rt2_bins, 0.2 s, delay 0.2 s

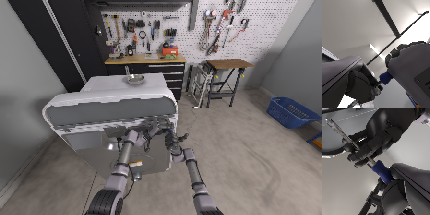R 560 -86 961, -2 -42 91, -2 91 42, 17, tips 9 8 124, 22 41 66, 5 39 66, -11 37 66, -27 36 56. L 637 -60 906, 17 -98 -3, -1 3 -100, 0, tips 12 -44 123, 20 -47 124, 5 -49 125, -10 -44 120, -30 -54 109. Base. Head 0 40. Camera 242 0 1385, 76 0 -65, 0 -100 0

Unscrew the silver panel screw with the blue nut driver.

0 128 128 128 128 128 128 201 128 126 128 128 127 126 128 128 128 128 127 127 128 128 127 128 128 128 128 128 128 255 128 128 128 128 128 128 128 128 128 128 128 128 128 128 128 128 128 128 128 128
